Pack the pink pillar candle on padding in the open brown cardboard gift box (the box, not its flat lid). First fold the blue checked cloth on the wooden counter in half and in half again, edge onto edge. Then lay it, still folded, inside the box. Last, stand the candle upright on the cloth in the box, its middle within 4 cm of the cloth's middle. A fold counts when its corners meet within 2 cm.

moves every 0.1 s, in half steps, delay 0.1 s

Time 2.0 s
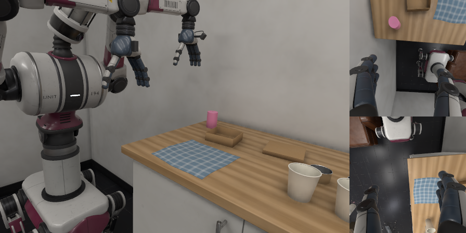C515 R462520427500600500568500574126t500425645i523574647m500574647r477574647e394467385 L516501510500600500432500426126t500576645i523426647m500426647r477426647e446453473

hold
L500502500
L501506498501506503500
L501514496502516507500
L500522494503526514500
L501530492504536518500
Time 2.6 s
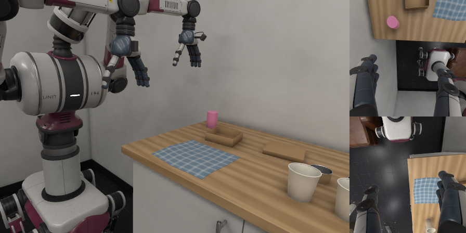C515 R462520427500600500568500574126t500425645i523574647m500574647r477574647e394467385 L516503510498600501428499430126t500576645i523426647m500426647r477426647e447453473

L500536487502546524500
L499542485500556528500
L499548485499566532500
L498550482495576537500
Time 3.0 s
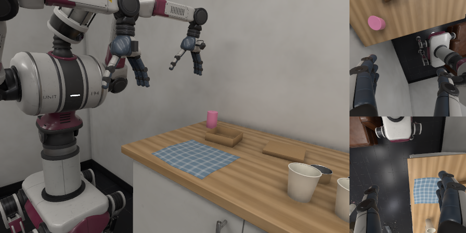C515 R462520427500600500568500574126t500425645i523574647m500574647r477574647e394467385 L515510507482598506411486458126t500576645i523426647m500426647r477426647e452454475

L498550478491584541500
L498550476488592544500e541504526
L499550474482598547500
L501548470475602548500
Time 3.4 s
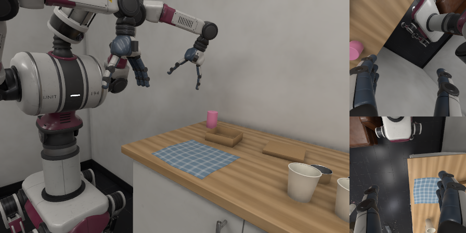C515 R462520427500600500568500574126t500425645i523574647m500574647r477574647e394467385 L514521503460590519411457518126t500576645i523426647m500426647r477426647e460454479

L502544467470606551500
L505538463465608553500
L508534460462610554500e546512537
L512530456459612553500e545514538
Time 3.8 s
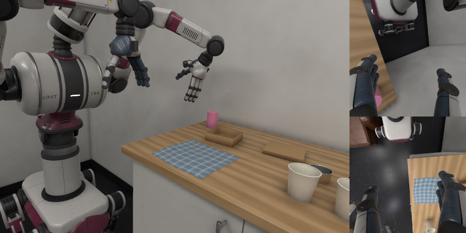C515 R462520427500600500568500574126t500425645i523574647m500574647r477574647e394467385 L515530497451578538472444578126t500576645i523426647m500426647r477426647e470457485

L516524451457612552500e543516538
L519518443455612551500e542518535
L520514437454610549500e542520537
L520512431454606543500e540522536
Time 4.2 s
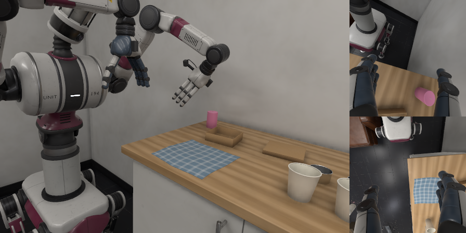C515 R462520427500600500568500574126t500425645i523574647m500574647r477574647e394467385 L518536486460574553560478576126t500576645i523426647m500426647r477426647e479460493

L522510425455598534500e542526535
L521504420456588526500e539526534
L517500421456578520500e537528533
L516496423456568514500e536530530
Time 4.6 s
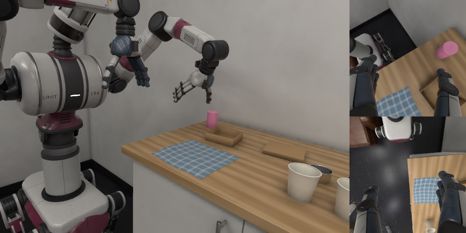C515 R462520427500600500568500574126t500425645i523574647m500574647r477574647e394467385 L523538470479584551598516515126t500576645i523426647m500426647r477426647e488466500

L517490427458560510500e533530532
L516480434459552506500e529528532
L513474443463546503500e525526531
L513472454466540500500e522524527
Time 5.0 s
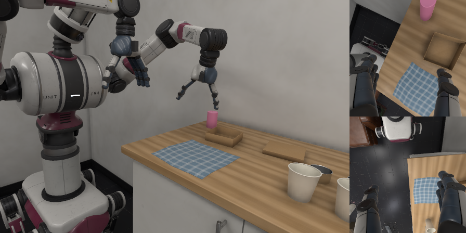C515 R462520427500600500568500574126t500425645i523574647m500574647r477574647e394467385 L527535454491595530591520463126t500576645i523426647m500426647r477426647e495472506

L515472461469534497500e518520526
L516472470474528496500e515518523
L512474479478522496500e514518520
L510478485484516496500e510514514
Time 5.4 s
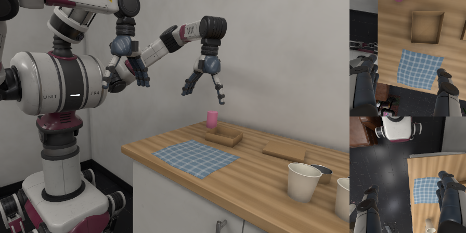C515 R462520427500600500568500574126t500425645i523574647m500574647r477574647e394467385 L530529445497600510577508437126t500576645i523426647m500426647r477426647e499476511

L509484488488512498500e505506510
L505490493493506497500e502502507
L501496498496502499500e503504503
hold
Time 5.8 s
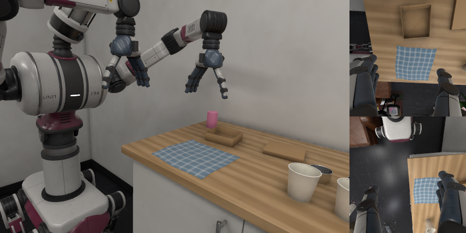C515 R462520427500600500568500573126t500425645i523574647m500574647r477574647e394467385 L532525442500600501572501430126t500576645i523426647m500426647r477426647e500478514

hold
hold
hold
R503512499e496492511 L501514498502500501500e498498495
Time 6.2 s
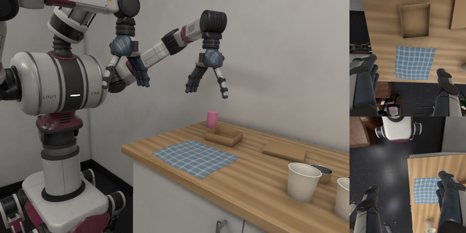C515 R462520427500600500568500574126t500425645i523574647m500574647r477574647e394467385 L532525442500600500571500430126t500576645i523426647m500426647r477426647e500479514

R506532496501500503500e492488522 L504536495503500503500e497502490
R507548494503500503500e491494524 L507554494e500510489
R507556494e493504519 L506560496e501518496
R501550498e505528493 L503550499500500500500e511532504
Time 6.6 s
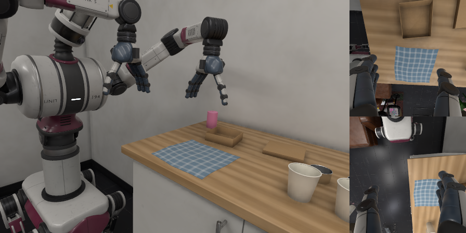C515 R463526426499600501568500574126t500425645i523574647m500574647r477574647e393465388 L533533441498600501571502430126t500576645i523426647m500426647r477426647e500480512

R497540503e519554460 L497538501e534564517
R497530503e527566446 L497526503498500499500e549584523
R496516505499500497500e523554457 L498510506499500497500e539574521
R493496506497500497500e510524480 L493492506499500497500e517538513
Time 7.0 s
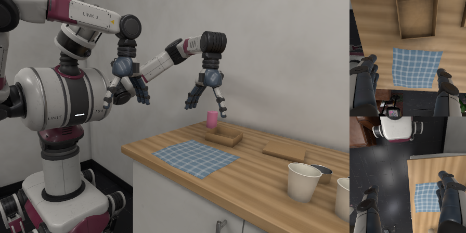C515 R463536426499600501568500574126t500425645i523574647m500574647r477574647e397475382 L533542441499600501571501430126t500576645i523426647m500426647r477426647e507492515

L492488505
hold
hold
hold
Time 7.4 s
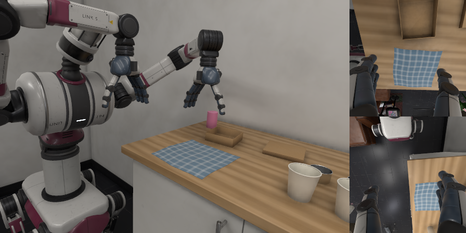C515 R462535427501600499568500574126t500425645i523574647m500574647r477574647e397478380 L532540443501600500571499430126t500576645i523426647m500426647r477426647e509497517

Li500499500r500499500
Li500493497r500493497
Li500486493r500486493
Li500482490r500482490
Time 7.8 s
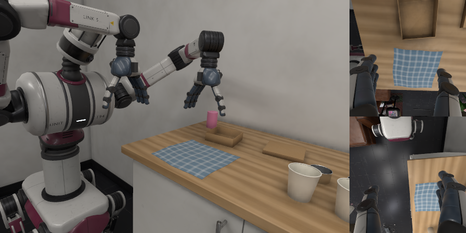C515 R462536427500600500568500574126t500425645i523574647m500574647r477574647e398478380 L532541442500600500571500430126t500576645i523424646m500426647r477424646e509497517

R500502500 Li500479487r500479487
Li500485489r500485489
Li500490492r500490492
hold
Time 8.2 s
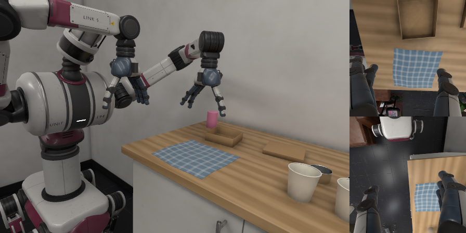C515 R462536427500600500568500574126t500425645i523574647m500574647r477574647e398478380 L532541442500600500571500430126t500576645i523402633m500426647r477402633e509497517

hold
Ri500501500r500501500
Ri500508497r500508497
Ri500514493r500514493
Ri500524485r500524485
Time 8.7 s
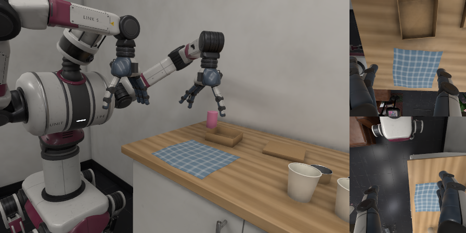C515 R462536427500600500568500574126t500425645i523576646m500574647r477576646e398478380 L532541442500600500571500430126t500576645i523398629m500426647r477398629e509497517

hold
Ri500515489r500515489
Ri500508494r500508494
hold
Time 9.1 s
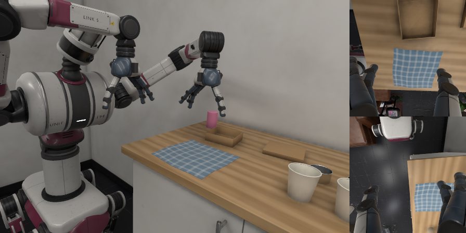C515 R462536427500600500568500574126t500424645i523599632m500574647r477599632e398478380 L532541442500600500571500430126t500576645i523398629m500426647r477398629e509497517

hold
R526516478498470499500t500507500m500494500e535540470 L508512501499500497500t500493500m500507500e507514503
R554532454496438499500t500512500m500488500e565582447 L519526501t500488500m500512500e518528504
R571544443497428501500t500511500m500489500e566586456 L525534497499500497500t500489500m500512500e521534501
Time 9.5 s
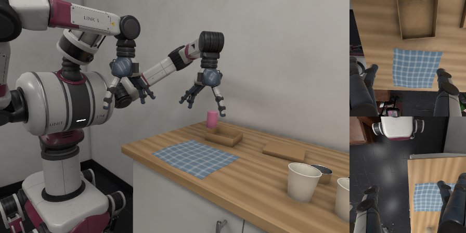C515 R464537425501600499561500579126t500426645i523603629m500572647r477603629e400481377 L533542442501600500571499430126t500574645i523398629m500428647r477398629e510498517

R571542448496428499500t500510499m500490499e550566480 L518530496500500496500t500491499m500511499e518532503
R570534456495426496500t500507499m500489499 L510520497t500493500m500511500e514524497
R574532457495426496500t500506500m500489500 L509518493500500496500t500494500m500511500e511518493
R580530458497426497500t500506500m500488500e537534514 L510518485t500494500m500512500e509512488
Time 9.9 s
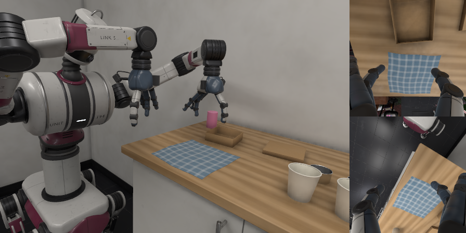C515 R479545414502600498511502599101t500439645i523603629m500557647r477603629e412497371 L537548442503600499571497430101t500562645i523398629m500443647r477398629e513504517

R581526462495426496500t500507500m500487500e537532520 L509514482500500496500t500493499m500512500e509510486
R573528470496432494500t500508500m500488500 L505518481500500496500t500492499m500512500e508512484
R571538476498436495500t500509500m500488500 L503532480500500496500t500492499m500512500
R569546477498440495500t500509500m500488500 L504544478t500491500m500512500
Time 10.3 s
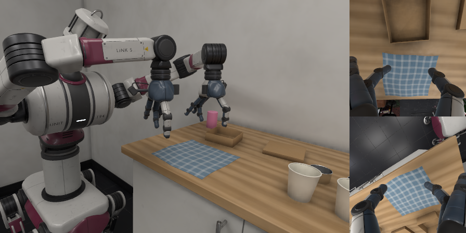C515 R493551407504600498465504593083t500444645i523603629m500544646r477603629e421506374 L538551439506600499571495430082t500555645i523398629m500456647r477398629e515507514

R560542482498448495500t500509500m500490500 L503542480499500497500t500491500m500510500
R535526492498468495500t500509500m500495500 L500526487t500490500m500505500
R514510497t500509500m500496500 Lt500491500m500504500
R503500499499498497500t500509500m500498500 L498502499t500490500m500502500
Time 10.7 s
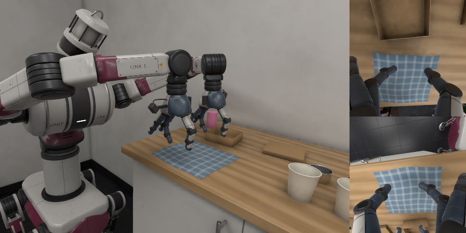C515 R507560402507600500430505571059t500455645i523603629m500531647r477603629e428514379 L539560434508600499571494430058t500545645i523398629m500469647r477398629e516509511

Rt500511500 Lt500488500
Rt500503499m500493499 Lt500493499i500501501m500512497r500501501
Rt500512497i500497503m500480494r500497503 Lt500497500i500499500m500501500r500499500
Rt500505500i500499500m500501500r500499500 Lt500495499i500500501m500506499r500500501
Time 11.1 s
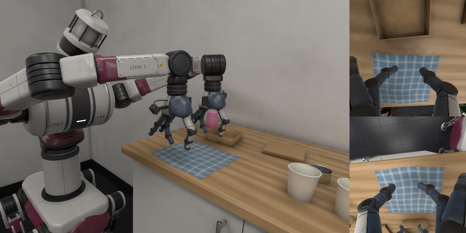C515 R507560402508600499429506570047t500464645i523603629m500528646r477603629e428514379 L539560434508600499571494430044t500534645i523398629m500473646r477398629e516509511

Rt500509499i500499501m500494499r500499501 Lt500497500i500500499m500494501r500500499
Rt500500501i500502498m500511503r500502498 Lt500498500
Li500499499r500499499
hold
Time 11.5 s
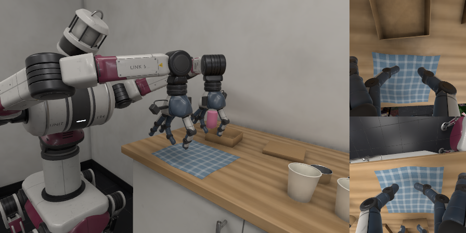C515 R507560402508600499429506570033t500471644i523602629m500521645r477602629e428514379 L539560434508600499571494430040t500531644i523399630m500473646r477399630e516509512

Ri500502498r500502498 Li500500501r500500501
R502514501500500504500 L503514499501500503500i500500501r500500501
R505534498501500509500 L505536498501500509500
R508548496502500511500 L505548498501500513500
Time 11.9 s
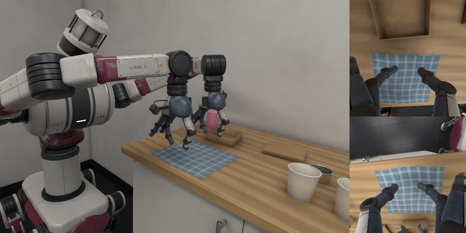C515 R507561402507600499429505570042t500470645i523601631m500529647r477601631e428514379 L539561434507600499571494430042t500531645i523397629m500471646r477397629e517509511

R506544496501500509500 L505544498501498509500i500499499r500499499
R500536500 L503534499500498504500
R500528500499500502500 L500528500
R500522500 L499524502
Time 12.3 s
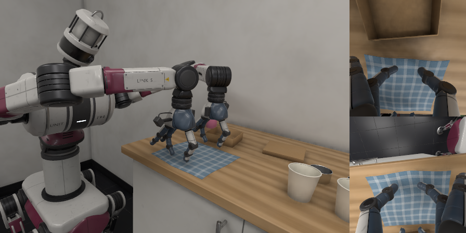C515 R508570402501600500429500570042t500469645i523601630m500529647r477601630e431519381 L540570433501600500572500430043t500531645i523399631m500471646r477399630e518513510

R500518500 L500518500
R500510500 L500508500
hold
hold
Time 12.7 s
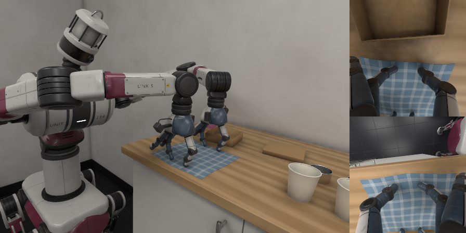C515 R508574401500600500429500570042t500470645i523601630m500529647r477601630e432521381 L540574433500600500572500430043t500531645i523399630m500471646r477399630e519514510

Rt500501500i500501499m500499500r500501499 Li500499499r500499499
Rt500505500m500495500 Lt500496500m500504500
hold
Rt500505500m500495500 Lt500496500m500504500
Rt500505500m500495500 Lt500496500m500504500
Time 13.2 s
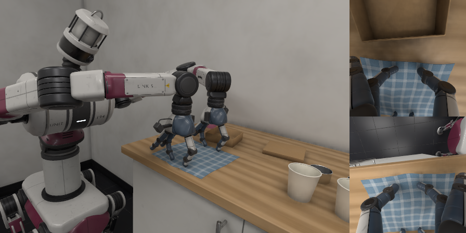C515 R508574402500600500429500570038t500471645i523601631m500527647r477601631e432521381 L540574433500600500572500430040t500530645i523399631m500472646r477399631e519515510

Rt500505500m500495500 Lt500496500m500504500
Rt500505500m500495500 Lt500496500m500504500
Rt500505500m500495500 Lt500496500m500504500
Rt500505500m500495500 Lt500496500m500504500
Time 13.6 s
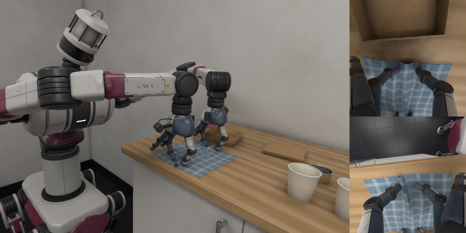C515 R508574402500600500429500570027t500477645i523600631m500521647r477600631e432521381 L540574433500600500572500430031t500525644i523399631m500476646r477399631e519515510

Rt500505500m500495500 Lt500496500m500504500
Rt500505500m500495500 Lt500496500m500504500
Rt500505500m500495500 Lt500496500m500504500
Rt500505500m500495500 Lt500496501m500504501
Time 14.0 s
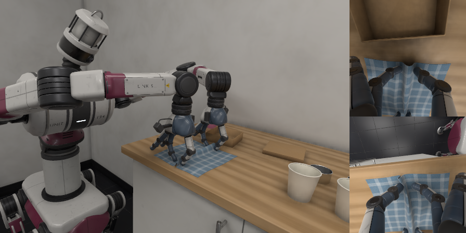C515 R508574402500600500429500570017t500482645i523600631m500516647r477600631e432521381 L540574433500600500572500430023t500521644i523399631m500481646r477399631e519515510

Rt500505500m500495500 Lt500496501m500504501
Rt500505500m500495500 Lt500496500m500504500
Rt500505500m500495500 Lt500495500m500506500
Rt500505500m500495500 Lt500495500m500506500
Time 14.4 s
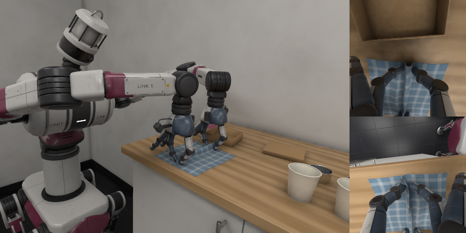C515 R508574402500600500429500570006t500487645i523600631m500510647r477600631e432521381 L540574433500600500572500430015t500517645i523399631m500485647r477399631e519514510

Rt500505500m500494500 Lt500495500m500505500
Rt500505500m500494500 Lt500495500m500505500
Rt500506499m500498499 Lt500495500m500505500
R501504498t500505498m500492497 Lt500495500m500505500
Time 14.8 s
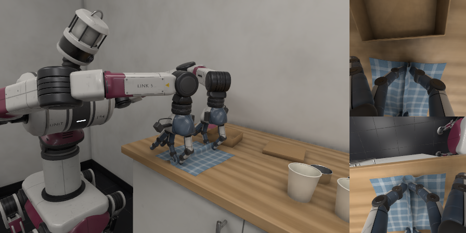C515 R508574402500600500429500570000t500490646i523600631m500508648r477600631e432521381 L540574433500600500572500430002t500512645i523399631m500492647r477399631e519514510

Rt500509496i500499501m500486494r500499501 Lt500495500m500506500
Rt500509496i500495504m500485494r500495504 Lt500498499m500503499
Ri500493506r500493506 Lt500494497i500499499m500508496r500499499
Ri500492506r500493506 Lt500490496i500502502m500514494r500502502
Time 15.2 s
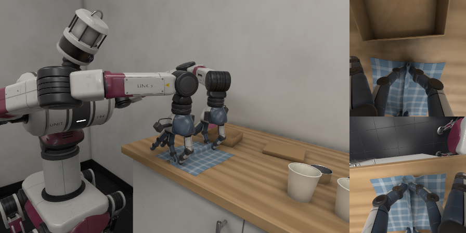C515 R508574402500600500429500570000t500491646i523597634m500508648r477597634e432521381 L540573433500600500572500430000t500511646i523399631m500493648r477399631e519514510

Ri500493505r500493505 Li500506505r500506505
Ri500494504 Li500508506r500508506
R501496498i500495503 L502496501i500508506r500508506
R499484497i500496503 L502484501
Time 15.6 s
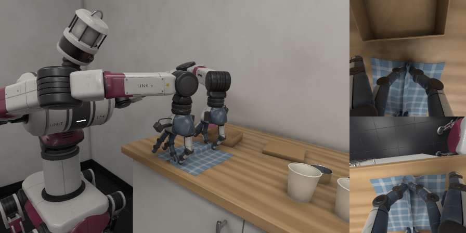C515 R508574401500600500429500570000t500491646i523589640m500508648r477587641e432521381 L540573433500600500572500430000t500510646i523406636m500493648r477406636e519514510

R498474499i500496502e499494504 L502474501i500506504r500506504
R498470499 L500468500e497496501
R498480499i500499500r500503498 L500478500
R500494500i500497501 Li500503502r500503502
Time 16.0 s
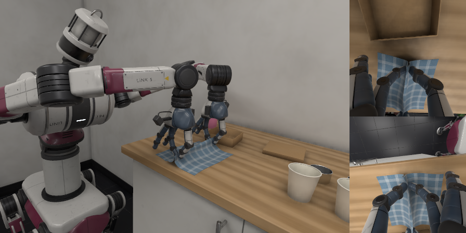C515 R508568401500600500429500570000t500491646i523584642m500508648r477586642e431519382 L540568434501600500572500430000t500510646i523412641m500493648r477412641e518513510

Ri500496502
Ri500495502
Ri500496502
Ri500496502 Li500499499r500499499
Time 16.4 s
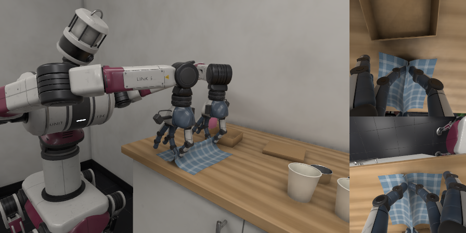C515 R508568401500600500429500570000t500491646i523580644m500508648r477586642e431519382 L540567434500600500572500430000t500510646i523414642m500493648r477414642e518513510

hold
hold
Li500502501r500502501
Li500503502r500503502
Li500504502r500504502
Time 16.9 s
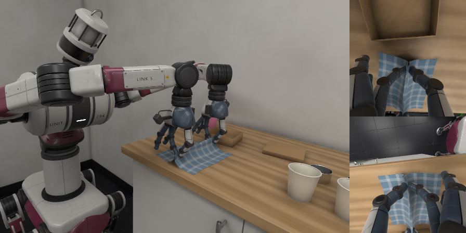C515 R508568401500600500429500570000t500491646i523578645m500508648r477586642e431519382 L540568434500600500572500430000t500510646i523414641m500493648r477414641e518513510

hold
Li500501500r500501500
Li500502501r500502501
Li500502501r500502501
Li500503501r500503501
hold
R504490495500500496500 L503490497500500496500
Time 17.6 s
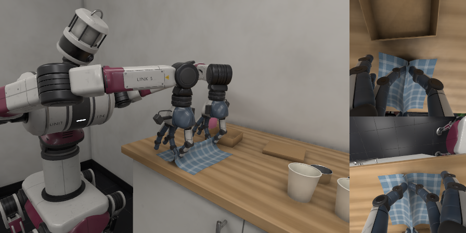C515 R508568401500600500429500570000t500491646i523577646m500508648r477587642e431519382 L540568434500600500572500430000t500510646i523421645m500493648r477421645e518513510

R511474487499500487500 L511474489498500489500i500502501r500502501
R518460481498498482500 L515462484498500482500
R520456480498496482500 L514458486498496482500
R522460482497492484500 L514460490497492484500
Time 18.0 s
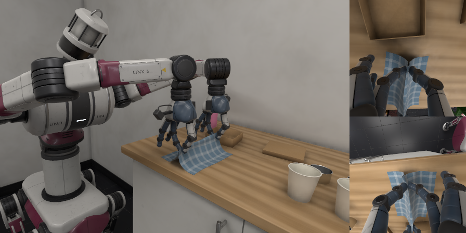C515 R511562398509600499428507569000t500491646i523577646m500508648r477587642e429516380 L543562431510600499572492431000t500510646i523422645m500493648r477422645e517510509

R522460482497490486500 L512460492497490486500
R524460481495488485500 L508462495495488485500
R528464483493484485500 L506466500493484485500
R532472484490480481500 L505472504492480482500e494490517
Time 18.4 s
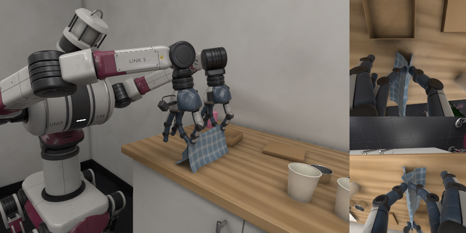C515 R516553395520598497424517563000t500491646i523577646m500508648r477587642e428512381 L545553430521598497576482437000t500510646i523423646m500493648r477423646e515506508

R537478486489478479500 L504476508489478479500m500513494e500502523
R539482487489476479500 L503482510489476479500e505514526
R540484491487474478500 L501486513488474481500e507518520
R541490494487472478500 L499490515486472480500e505514521
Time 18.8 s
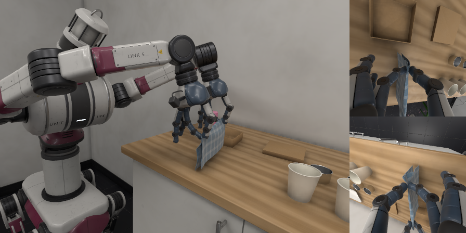C515 R525548392535593494418533547000t500491646i523577646m500508648r477587641e428511381 L546548431536593494581466453000t500510646i523423646m500493648r477423646e515506512

R539496498486472480500 L497496514486474482500
R537498503484474481500 L496498518486474482500
R538500506484474481500 L493500519484474481500e504516523
R531500503487480484500 L494500515488480487500e507520515
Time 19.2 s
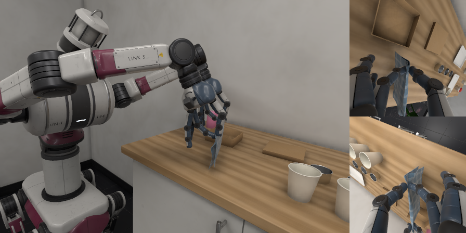C515 R533547392549587493417549525000t500491646i523577646m500508648r477587641e428512381 L546547435550586493583450474000t500510646i523423646m500494648r477423646e515507517

R515502499 L500504506495490496500e505512504
R503498499499498497500
L499498502500500500500
hold
